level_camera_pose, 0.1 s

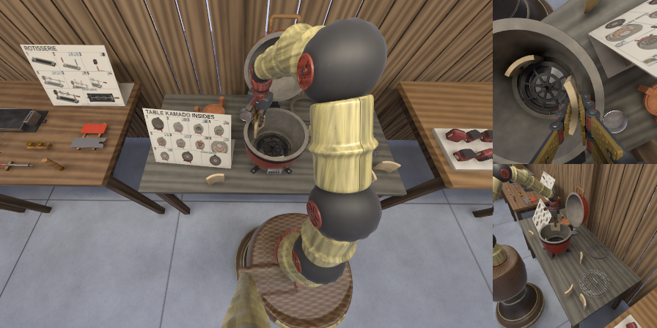R 57 698 568, 1 100 0, -86 1 51, 11. Base. Camera 937, 0 89 45, 100 0 0
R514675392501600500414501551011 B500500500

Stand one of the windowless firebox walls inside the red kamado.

R514685392500600500413500550000
